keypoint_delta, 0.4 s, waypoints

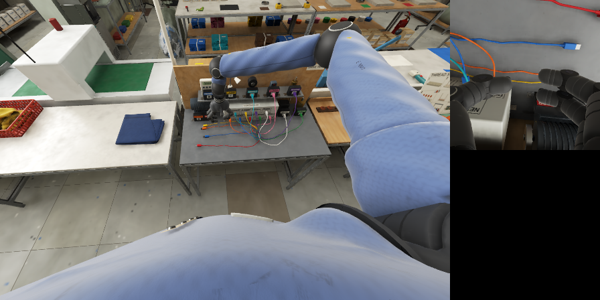R -32 738 683, 0 99 11, -99 1 -14, 33, tips 0 -29 159, 15 27 160, -15 27 160. Base. Camera 876, 0 86 52, 100 0 0

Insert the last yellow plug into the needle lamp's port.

R425596465502499510493498504t500501500i500500500m500500500 B500500500
